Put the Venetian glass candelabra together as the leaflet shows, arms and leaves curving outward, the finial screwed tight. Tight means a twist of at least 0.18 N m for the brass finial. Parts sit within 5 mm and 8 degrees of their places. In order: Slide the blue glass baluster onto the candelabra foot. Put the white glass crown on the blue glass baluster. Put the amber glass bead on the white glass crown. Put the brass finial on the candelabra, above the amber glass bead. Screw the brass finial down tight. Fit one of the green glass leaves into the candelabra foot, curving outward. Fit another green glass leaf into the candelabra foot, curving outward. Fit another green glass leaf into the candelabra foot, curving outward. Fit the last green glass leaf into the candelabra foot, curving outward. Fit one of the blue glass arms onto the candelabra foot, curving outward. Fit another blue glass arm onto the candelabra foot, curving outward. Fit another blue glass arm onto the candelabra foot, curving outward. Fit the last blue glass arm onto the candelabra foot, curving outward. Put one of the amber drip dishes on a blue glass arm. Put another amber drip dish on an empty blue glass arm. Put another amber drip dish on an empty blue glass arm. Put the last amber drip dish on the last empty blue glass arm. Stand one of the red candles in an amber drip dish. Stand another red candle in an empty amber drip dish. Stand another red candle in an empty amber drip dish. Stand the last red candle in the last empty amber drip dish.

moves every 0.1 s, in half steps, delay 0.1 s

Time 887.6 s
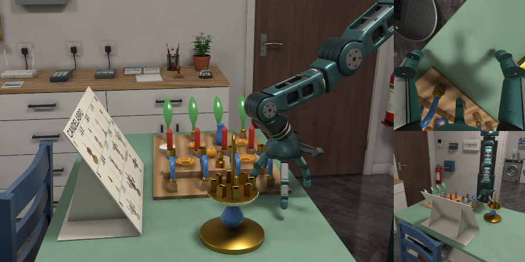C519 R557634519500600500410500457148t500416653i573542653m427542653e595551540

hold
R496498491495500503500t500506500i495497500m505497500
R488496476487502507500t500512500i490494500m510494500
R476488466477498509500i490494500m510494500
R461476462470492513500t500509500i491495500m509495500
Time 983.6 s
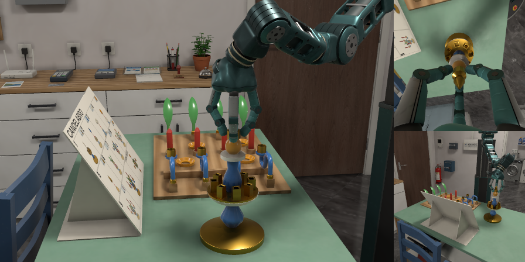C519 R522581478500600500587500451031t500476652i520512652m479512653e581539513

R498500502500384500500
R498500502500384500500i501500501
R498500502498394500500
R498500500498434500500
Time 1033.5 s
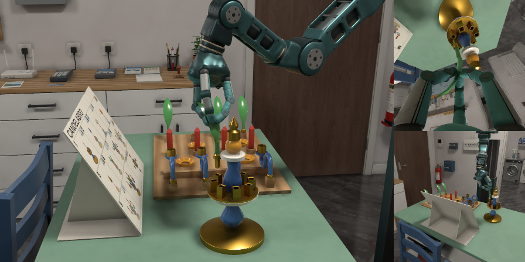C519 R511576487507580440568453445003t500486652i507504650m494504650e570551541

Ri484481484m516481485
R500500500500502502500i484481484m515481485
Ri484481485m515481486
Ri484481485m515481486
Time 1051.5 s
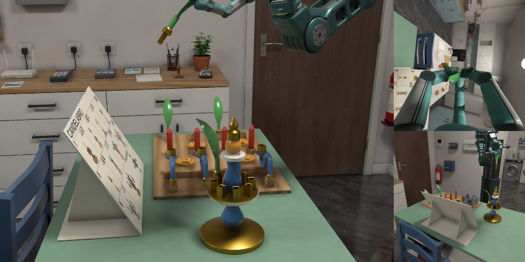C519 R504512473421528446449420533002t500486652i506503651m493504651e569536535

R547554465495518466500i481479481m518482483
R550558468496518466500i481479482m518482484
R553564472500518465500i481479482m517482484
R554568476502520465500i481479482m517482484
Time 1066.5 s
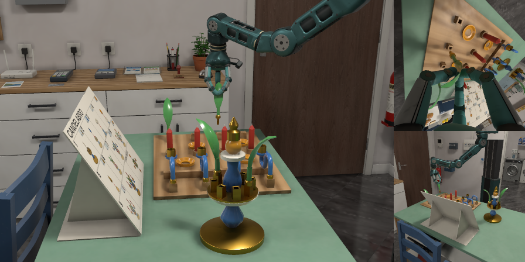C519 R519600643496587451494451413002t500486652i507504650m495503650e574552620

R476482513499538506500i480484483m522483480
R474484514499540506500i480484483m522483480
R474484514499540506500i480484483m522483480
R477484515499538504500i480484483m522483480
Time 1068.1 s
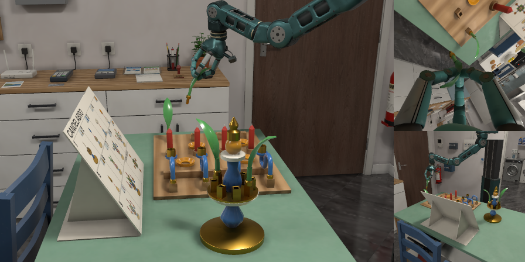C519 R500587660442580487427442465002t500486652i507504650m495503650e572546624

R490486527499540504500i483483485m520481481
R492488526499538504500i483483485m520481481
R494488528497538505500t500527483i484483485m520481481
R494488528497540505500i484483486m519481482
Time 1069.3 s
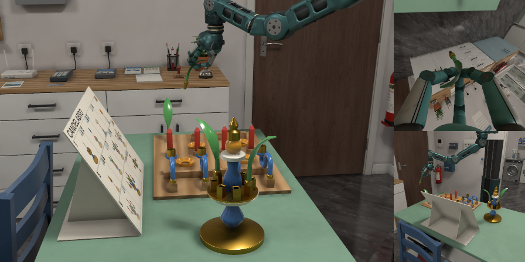C519 R498580679446576537433435535002t500486652i507504650m495503650e569540626

R511488522499540504500i486482487m518480482
R513490520497538503500i486482487m518480482
R514490517497538503500i486482487m518480482
R518492516497540503500i487482487m518480482
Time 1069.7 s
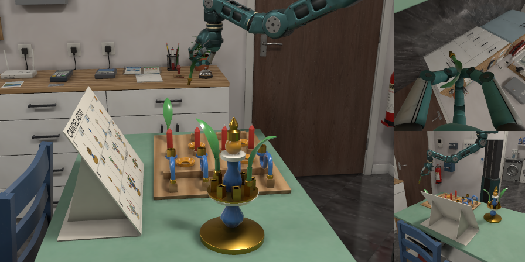C519 R500578683455575548445434551002t500486652i507504650m494503650e568538627

R518490515498540502500i487482488m517480483
R517490513498540500500i487482488m517480483
R519492510496538501500i487482488m517480483
R520492508497538503500i488482488m517480483
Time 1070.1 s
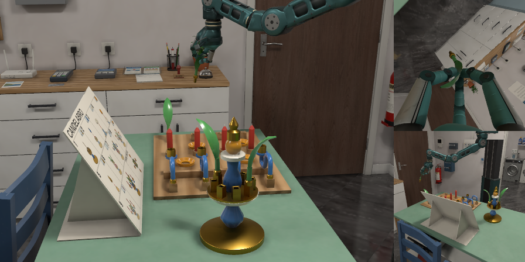C519 R504576687469575558463434566003t500486652i507504650m494503650e567536627

R522492507497540503500i488482488m517480483
R519490504498540502500i488482488m517479483
R521492501498540500500i488482488m516479483
R522492499496540501500i488482488m516479483
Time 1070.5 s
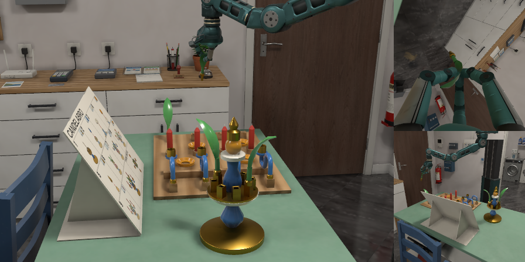C519 R509575688485576563484436575003t500486652i507504650m494503650e567534628

R522492497496540501500t500528482i489482489m516479484
R522492497496540501500i489482489m516479484
R521492495496538501500i489481489m516479484
R521492493496538501500t500528481i489481489m516479483
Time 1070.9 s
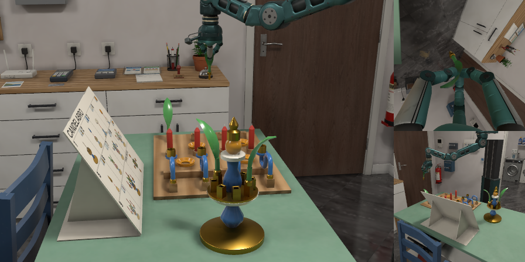C519 R514573688503578563506437578003t500486652i507504650m494503650e566532628

R520492489496540501500i489482489m516479483
R520490487498540500500i489482489m515479483
R519490485498540500500i489482489m515479483
R518492482496540501500i489482489m515478483
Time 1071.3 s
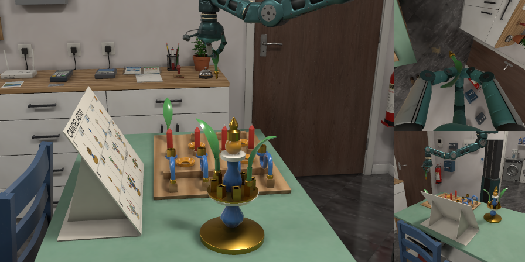C519 R519572686519579558528439574003t500486652i507504650m494503650e565530629

R516492480496540501500i489482489m515478484
R516492480496538501500i490482489m515478484
R514490478496538501500i490482489m515478484
R513488477496540501500i490482489m515478484
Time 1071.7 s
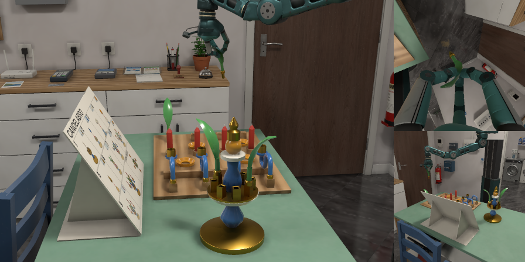C519 R522570682534581548548441565003t500486652i507504650m494503650e564528629

R511488475496540501500i490482490m515478484
R510490473496540501500i490482490m515478484
R508490472496540501500i490482490m515478484
R506488470494540501500i490482490m515478484
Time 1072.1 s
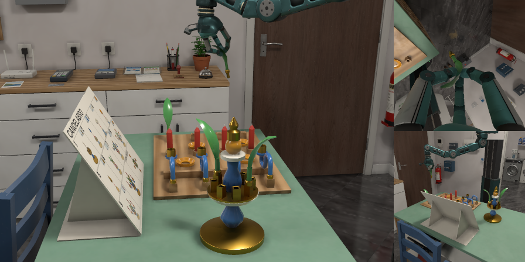C519 R525568676545582534565443550003t500486652i507504650m494503650e563526629

R501488469494540501500i490482490m515478484
R501488469496540501500i490482490m515478484
R499486467496538501500i490482490m515478484
R496486466494538501500i490482490m515478484
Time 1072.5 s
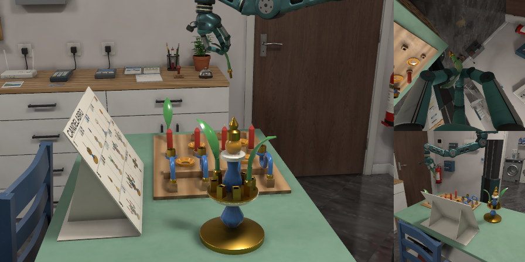C519 R526566670552584517577445532003t500486652i507504650m494503650e562524629

R493486469494534501500i490482490m515478485
R494490475496528501500i490482490m515478485
R495492485498518502500i490482489m515478484
Ri490482490m515478484
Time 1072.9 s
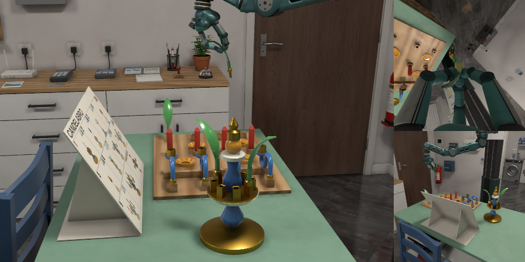C519 R525563663554584502583447514003t500486652i507504650m494503650e562522629

R500498498500502500500i490482490m515478484
Ri490482490m515478484
Ri490482490m515478484
Rt500528480i490482490m515478484 B498500502
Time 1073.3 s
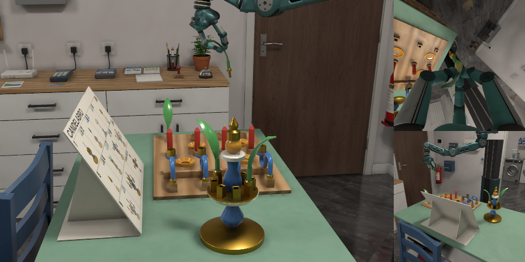C519 R525563662553585499584447511003t500486652i507504650m494503650e561522629

Ri490482490m515478484 B492500511
Ri490482490m515478484 B483500523
Ri490482490m515478484 B473499537
R506494492i490482490m515478484 B465498549
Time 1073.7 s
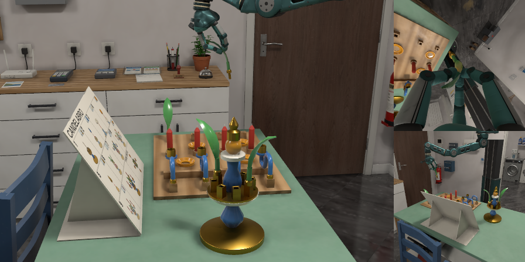C519 R525563656554584501583447514003t500486651i507504650m494503650e563522625

Ri490482490m515478484 B457498559
Ri490482490m515478484 B451497566
R504500499i490482490m515478484 B446497572
Ri490482490m515478484 B443496579
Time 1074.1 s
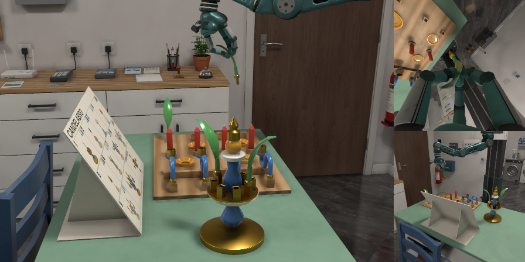C519 R531563628552585511580447529003t500486651i507504650m494503650e572522607

Ri490482490m515478484 B440496581
R502498500i490482490m515478484 B440495583
Ri490482490m515478484 B440495580
Ri490482490m515478484 B443496577
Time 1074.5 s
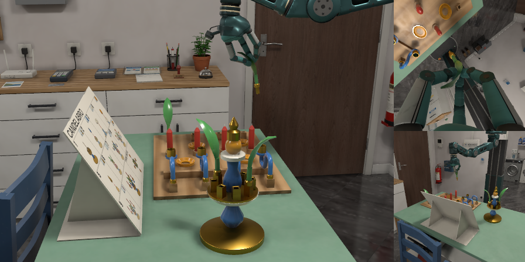C519 R546563593548585523571447546003t500486651i507504650m494503650e591522583

R499500504t500529480i490482490m515478484 B447496569
Ri490482490m515478484 B453497564
Ri490482490m515478484 B459497555
Ri490482490m515478484 B467498543
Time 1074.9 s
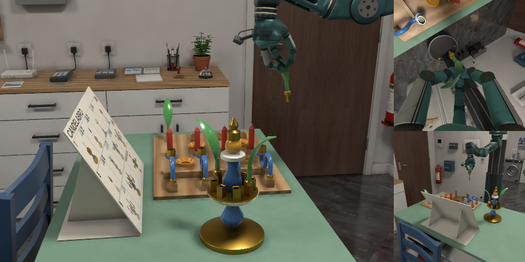C519 R566563568543585532561447559003t500486651i507504650m494503650e612522565

R496502501i490482490m515478484 B476499532
Ri490482490m515478484 B485499519
R495502503i490482490m515478484
Ri490482490m515478484
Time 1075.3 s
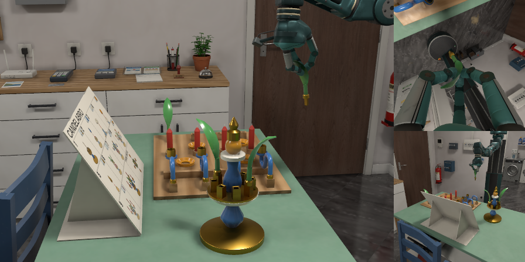C519 R575562559540585535556447564003t500486651i507504650m494503650e624522559

Ri490482490m515478484
R496502499i490482490m515478484
Ri490482490m515478484
Ri490482490m515478484
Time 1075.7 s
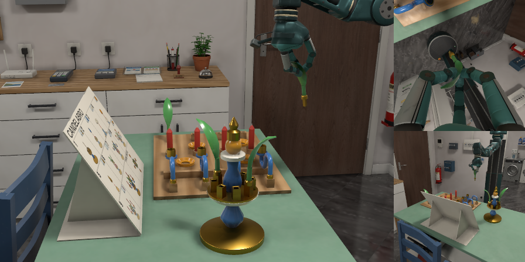C519 R574563559540584535555447564003t500486651i507504650m494503650e624522559

Ri490482490m515478484
Ri490482490m515478484
Ri490482490m515478484
Ri490482490m515478484
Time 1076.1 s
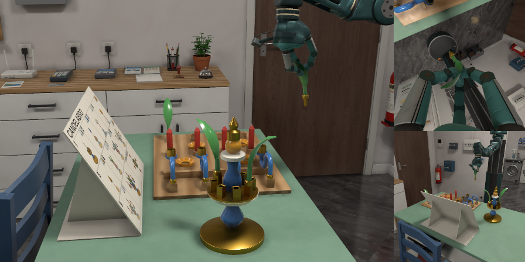C519 R574563559540585535555447564003t500486651i507504650m494503650e624522559

Ri490482490m515478484 B500500500
Ri490482490m515478484 B503500504
Ri490482490m514478484 B511500513
Ri490482490m514478484 B522501527
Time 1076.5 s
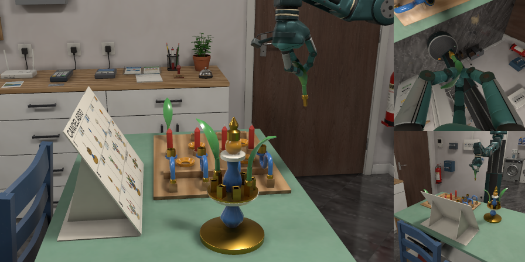C519 R574563558540585535555447565003t500486651i507504650m494503650e624522559

Ri490482490m514478484 B533501544
R490506490i490482490m514478485 B542502557
R491506488i490482490m514478485 B551503567
R498502490i490482490m514478485 B558505576
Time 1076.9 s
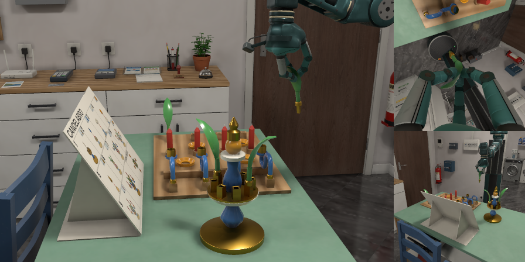C519 R564563535536585539547447571003t500486651i507504650m494503650e615522544

R503498493i490482490m514478485 B562505581
Ri490482490m514478485 B565506582
Ri490482490m514478485 B565506582
Ri490482490m514478485 B564506580
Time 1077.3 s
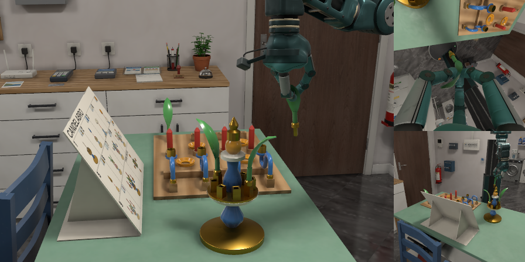C519 R556563488526585547530447579003t500486651i507504650m494503650e603522509

Ri490482490m514478485 B560505573
Ri490482490m514478485 B555504565
Ri490482490m514479485 B547504556
R503496505i490482490m514479485 B538503545
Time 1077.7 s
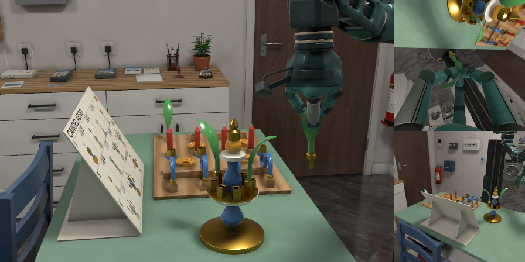C519 R556563443516584551513447584003t500486651i507504650m494503650e599522473

R504496507i490482490m514479485 B527502531
R502496510i490482490m514478485 B516502516
R499496513i490482490m514478485 B507501503
Ri490482490m514479485 B507501487
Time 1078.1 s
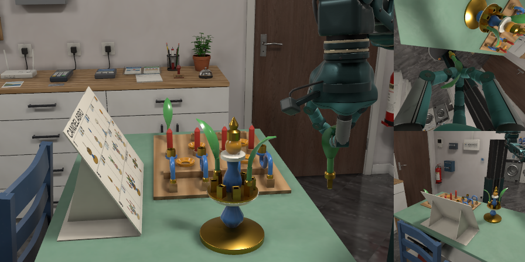C519 R559563425511584553506447584003t500486651i507504650m494503650e600522455

Ri490482490m514479485 B513501470
R498500500i490482490m514479485 B522501452
Ri490482490m514479485 B528500437
R492506492i490482490m514479485 B532499426
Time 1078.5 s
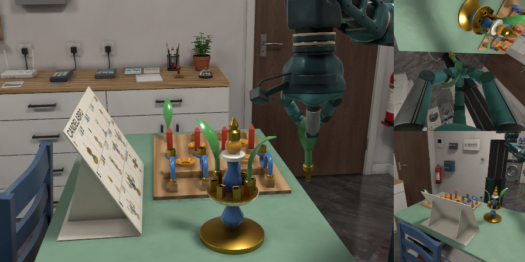C519 R548562431515585551513447584003t500486651i507504650m494503650e592522456

R491504498i490482490m514479485 B532499423
Ri490482490m514479485 B530499428
Ri490482490m514479485 B525499437
Ri490482490m514479485 B519499451
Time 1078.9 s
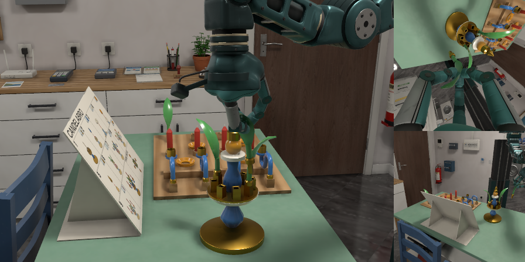C519 R522563444525584547528447580003t500486651i507504650m494503650e572522461

R508496500i490482490m514479485 B511500471
R507498494i490482490m514479485
Ri490482490m514479485
Ri490482490m514479485
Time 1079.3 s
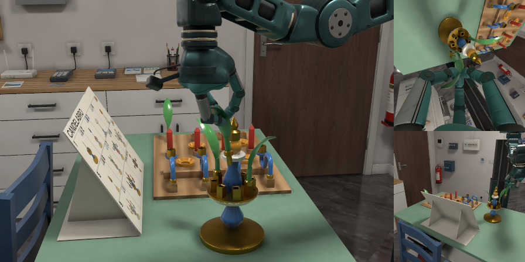C519 R515563452529585545534447577003t500486651i507504650m494503650e563522466

Ri490482490m514479485
Ri490482490m514479485
Ri490482490m514479485
R500500498i490482490m514479485
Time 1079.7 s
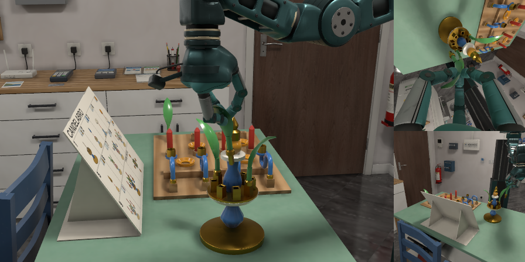C519 R516563452528585545534447578003t500486651i507504650m494503650e563522466

Ri490482490m514479485
Ri490482490m514479485
Ri490482490m514479485
R499502504i490482490m514479485
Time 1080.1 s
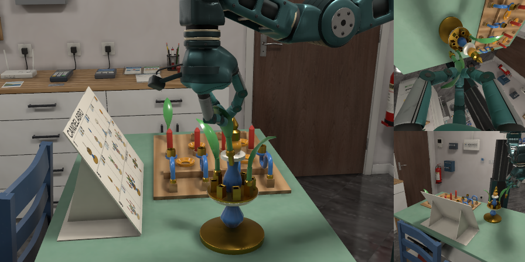C519 R516563451528585545534447578003t500486651i507504650m494503650e564522466

R494510518497506505500i490482490m514479485
R489522535494514508500i490482490m514479485
R491534553492520512500i490482490m514479485
R494540563491522514500i490482490m514479485
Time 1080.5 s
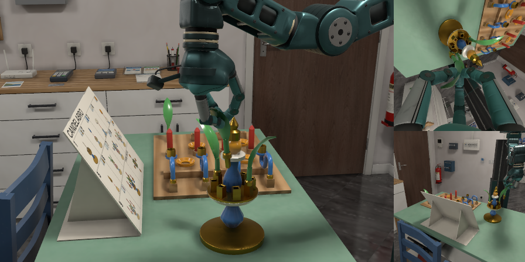C519 R515566456528587541541451577003t500486651i507504650m494503650e564526468

R497542560490520512500i490482490m514479485
R501538549492516510500i490482490m514479485
R502532528497510507500i490482490m514479485
R501524512i490482490m514479485
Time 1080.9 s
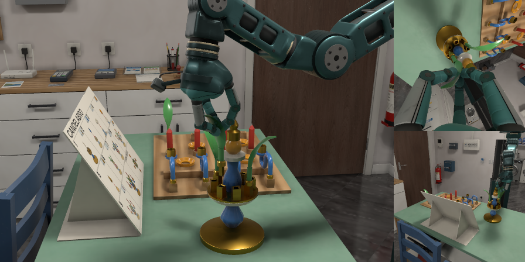C519 R514574467525591532555459573003t500486651i507504650m494503650e567540478

R498512502500502500500i490482490m514479485
R500502500500502500500i490482490m514479485
Ri490482490m514479485
Ri490482490m514479485
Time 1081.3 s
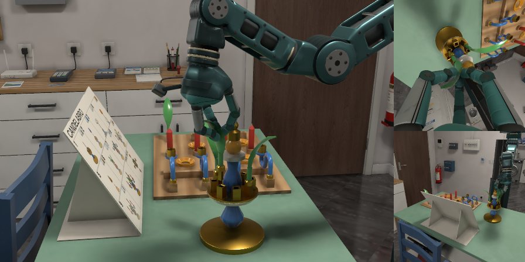C519 R514576467525592532556460572003t500486651i507504650m494503650e568542479

R500500502i490482490m514479485
Ri490482490m514479485
Ri490482490m514479485
Ri490482490m514479485
Ri490482490m514479485
R502500500i490482490m514479485
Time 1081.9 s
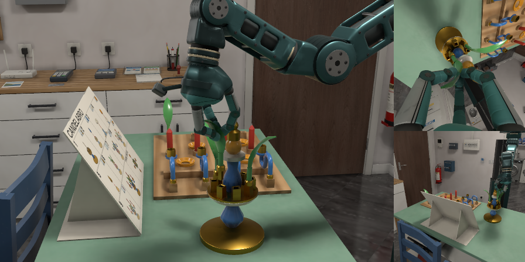C519 R514576468525592532556460572003t500486651i507504650m494503650e568542479

R502504498502498502500i490482490m514479485
R502510498i490482490m514479485
R500514498i490482490m514479485
R500514500i490482490m514479485
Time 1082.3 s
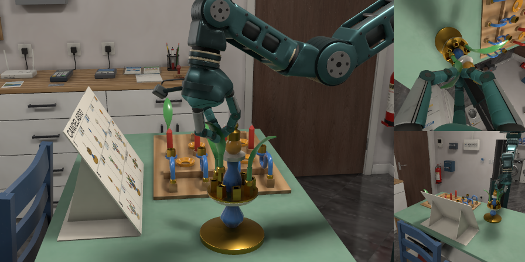C519 R514578467524591533556459572003t500486651i507504650m494503650e569543479

R500514500i490482490m514479485
R500514502i490482490m514479485
R500514500i490482490m514479485
R500516500i490482490m514479485
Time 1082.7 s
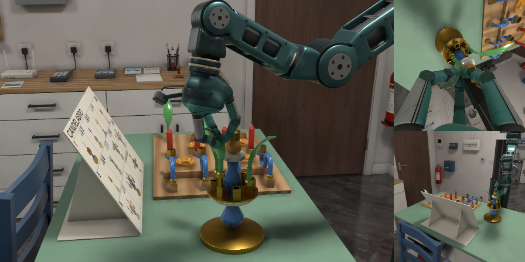C519 R514581468524591533556459572003t500486651i507504650m494503650e569544479

R500520500i490482490m514479485
R500522500i490482490m514479485
R500518500i490482490m514479485
R500510500i490482490m514479485
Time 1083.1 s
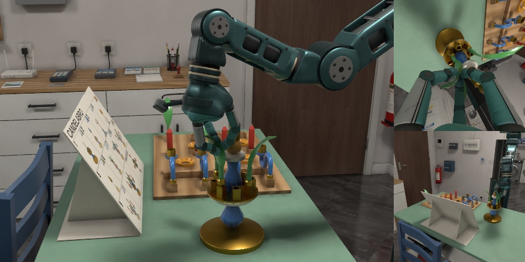C519 R514585467524591533556459572003t500486651i507504650m494503650e570546479

Ri490482490m514479485
Ri490482490m514479485
Ri490482490m514479485
Rt500521487i492488493m511485490
Rt500507497i498496499m503495498
Rt500499500i501500500m499500500
Rt500499500i501501500m499501500
Rt500499499i502501499m498501499
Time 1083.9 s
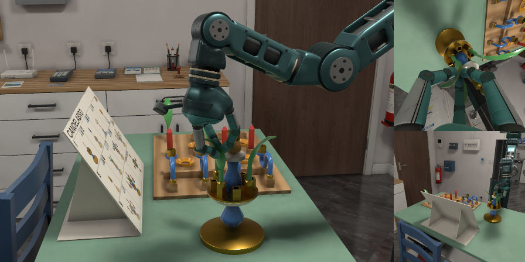C519 R514586467524591533556459572005t500484652i508505651m494504651e570546479

Rt500499499i502501500m498501500
Rt500495499i508505500m492505500
Rt500487500i514508502m485509502
R499496496t500485501i516509502m483510502
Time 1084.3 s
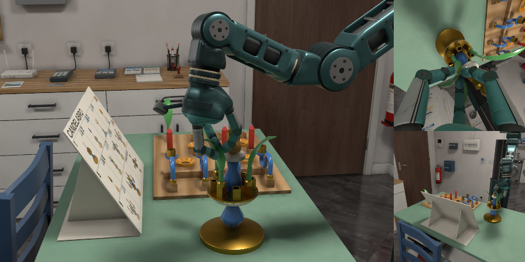C519 R514586467524591533556459572015t500480651i512507650m489506650e570546479

R488480484t500490501
R477462472t500497501
R471452463m497502500
R469450470t500501500
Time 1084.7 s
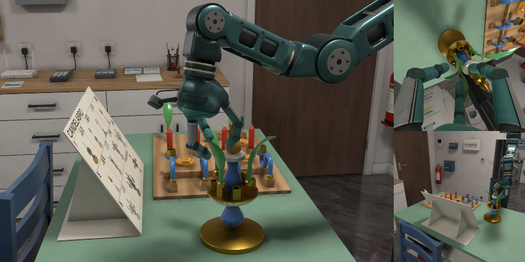C519 R511581464524591533556459572045t500468653i526515652m474515652e568542477

R465446498503494503500
R462448531505486505500
R458464569510478506500
R457482594512474506500
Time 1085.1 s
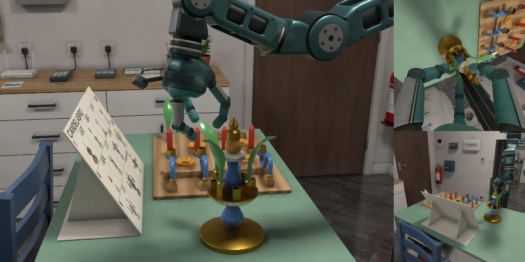C519 R504570465520591537552458574045t500469652i527515652m473515652e563530476

R458496606513474505500
R460500607514472507500
R464506606514472507500
R471510607513472505500
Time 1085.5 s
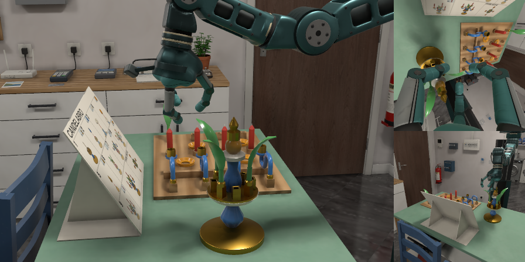C519 R495569487507587548539453579045t500469652i527515652m473515652e560529484

R475510608513472503500
R477510610515472503500
R480514611515472503500
R484516612515472501500
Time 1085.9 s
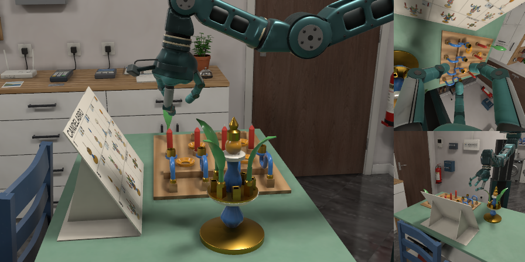C519 R490571510495582557524446581045t500469652i527515652m473515652e560532494

R488516611515470501500
R492518610515470501500
R498520611514468499500
R503522612514468497500
